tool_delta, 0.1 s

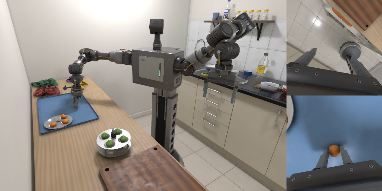R -547 616 1255, -16 98 -13, -62 0 78, 36. L 346 323 731, 0 100 0, -82 0 57, 110. Base. Camera 643, 0 39 92, 100 0 0

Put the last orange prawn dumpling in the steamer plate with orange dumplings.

R503500487500500500497 L500500500 B500500500
